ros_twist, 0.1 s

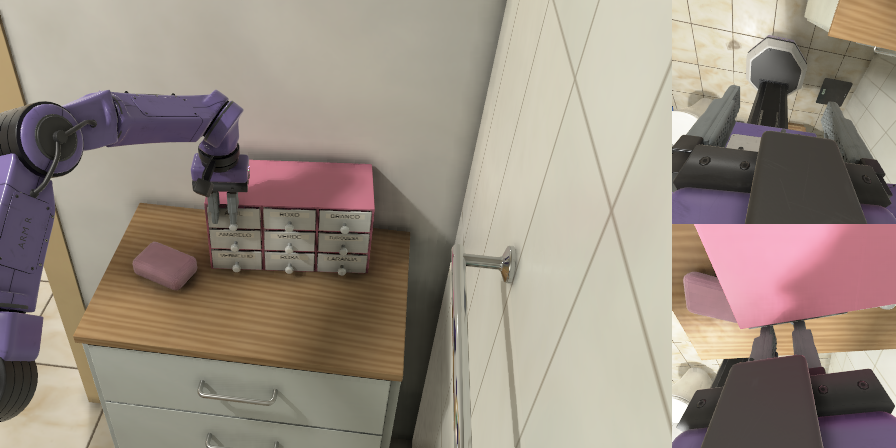R 587 -396 164, 0 0 -100, 12 -99 0, 22. L 359 -11 403, 0 0 -100, 0 -100 0, 94. Camera -359 -672 1020, 74 6 -67, 11 -99 4

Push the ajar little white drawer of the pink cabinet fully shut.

right_twist: {linear: {x: 0.010, y: 0.000, z: 0.000}, angular: {x: 0.00, y: 0.00, z: 0.00}}
right_gripper: {position: 0.022}
left_twist: {linear: {x: 0.000, y: 0.000, z: 0.000}, angular: {x: 0.00, y: 0.00, z: 0.00}}
left_gripper: {position: 0.094}
